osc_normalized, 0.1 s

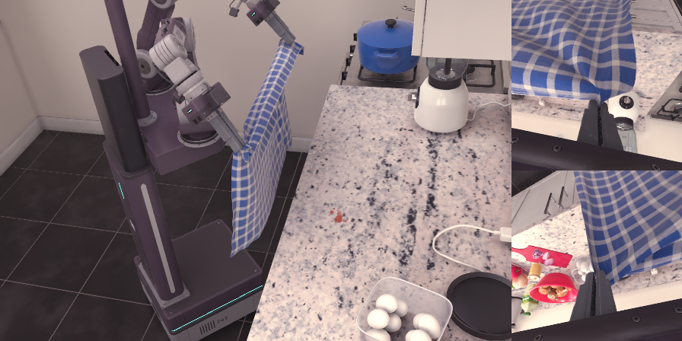R -12 -640 345, 27 -58 -77, 85 52 -9, 2. L 378 -248 339, 39 -53 -75, 81 59 0, 2. Camera -449 -1647 1139, 33 71 -62, 87 -49 -10

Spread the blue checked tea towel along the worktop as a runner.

[0.000, 0.000, 0.000, 0.000, 0.000, 0.000, 0.95, 0.000, 0.000, 0.000, 0.000, 0.000, 0.000, 1.00]
